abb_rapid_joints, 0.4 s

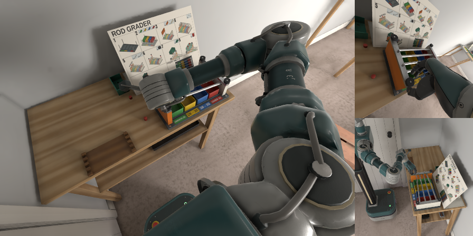R joints 83 55 -100 132 -135 103 -55, 435 -196 144, 1 0 -100, 68 -73 0, 37, tips 15 21 124, 24 73 125, 7 72 125, -10 40 66, -22 39 60. Torso joints 705. Base. Head -32 59. Camera 111 -40 631, 44 -27 -85, -53 -85 0
MoveAbsJ [82.5,55.3,-100.2,132.4,-134.8,102.7,-55.2], vmax, fine, tool0;
g_MoveTo 36.6;
Set_thumb [14.6,20.7,123.9];
Set_index [24.0,72.6,125.0];
Set_middle [6.9,72.2,125.3];
Set_ring [-9.7,40.3,65.6];
Set_little [-21.6,38.8,59.6];
Set_torso [705.2];
Set_base [0.0,0.0,0.0];
Set_head [-32.0,58.6];

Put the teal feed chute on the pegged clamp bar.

MoveAbsJ [85.7,58.5,-98.4,136.8,-131.1,105.0,-56.2], vmax, fine, tool0;
g_MoveTo 37.0;
Set_thumb [14.2,20.7,123.9];
Set_index [24.5,72.9,124.9];
Set_middle [7.2,72.1,125.2];
Set_ring [-9.7,40.4,65.4];
Set_little [-21.5,38.8,59.6];
Set_torso [709.2];
Set_base [-0.1,-0.1,0.0];
